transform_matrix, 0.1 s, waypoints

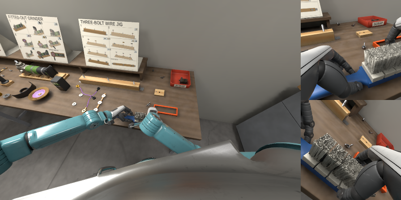R 356 -79 31, 0 0 -100, 92 -39 0, 49, tips 14 14 124, 21 77 125, 4 78 126. L 408 39 13, -24 -57 -79, -92 40 -1, 11, tips 17 -27 124, 16 -63 125, 7 -45 62. Base. Head -13 54. Camera 113 -16 584, 57 -13 -81, -23 -97 0
right matrix: 0.388 0.922 0.001 0.356 0.922 -0.388 -0.001 -0.079 -0.001 0.001 -1.000 0.031; gripper: 0.049; thumb: 0.014 0.014 0.124; index: 0.021 0.077 0.125; middle: 0.004 0.078 0.126
left matrix: -0.317 -0.918 -0.237 0.408 -0.722 0.396 -0.568 0.039 0.616 -0.009 -0.788 0.013; gripper: 0.011; thumb: 0.017 -0.027 0.124; index: 0.016 -0.063 0.125; middle: 0.007 -0.045 0.062
base: 0.000 0.000 0.000
head: -0.228 0.950

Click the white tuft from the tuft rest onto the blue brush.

right matrix: 0.395 0.919 0.002 0.357 0.919 -0.395 0.001 -0.079 0.002 0.001 -1.000 0.032; gripper: 0.050; thumb: 0.014 0.012 0.124; index: 0.021 0.078 0.125
left matrix: -0.313 -0.920 -0.237 0.407 -0.735 0.392 -0.552 0.040 0.601 0.001 -0.799 0.004; gripper: 0.000; thumb: 0.020 -0.067 0.105; index: 0.023 -0.025 0.104
head: -0.228 0.946
